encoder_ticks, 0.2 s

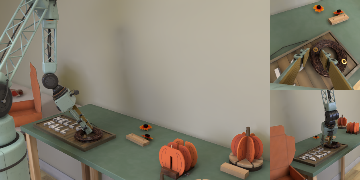R joints -26 44 145 -126 37 14, 577 82 47, 41 -34 -85, -64 -77 0, 48. Torso joints 222. Camera -455 -1296 760, 69 67 -28, 69 -73 -3
1755,2551,3700,611,2469,2208,48,222

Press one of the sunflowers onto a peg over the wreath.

1755,2535,3701,626,2461,2189,48,222
